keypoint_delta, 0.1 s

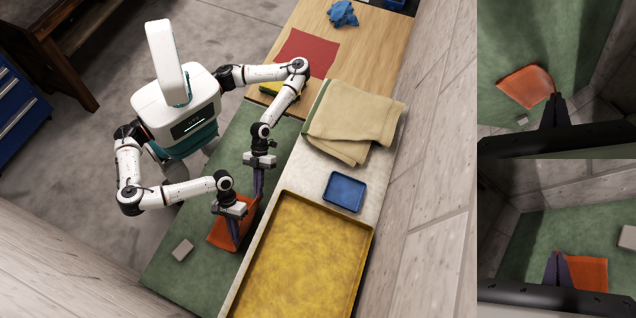R -21 1151 222, 16 77 -62, -84 44 33, 3. L 69 1151 401, -2 64 -76, 81 -44 -39, 3. Base. Camera 1298, -1 90 44, 100 1 0

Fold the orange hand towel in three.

R491512504498500500506496497 L490510504498502502505498498
